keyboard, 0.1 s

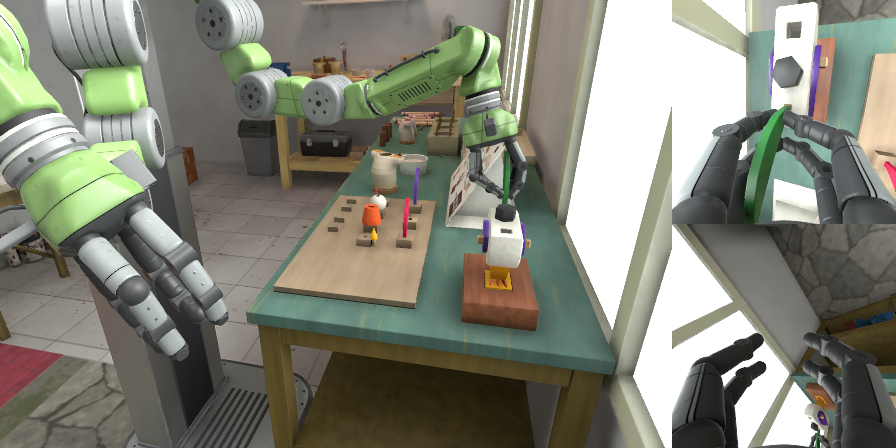R -130 214 290, 54 82 -18, -52 49 70, 44, tips 19 -30 147, 18 30 146, -18 30 146, -18 -30 147. L 295 300 776, 23 94 -26, -93 29 23, 0, tips 18 4 141, 18 -12 146, -18 -5 145, -18 4 146. Base. Camera 490, -2 41 91, 100 4 0

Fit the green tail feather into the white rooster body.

-
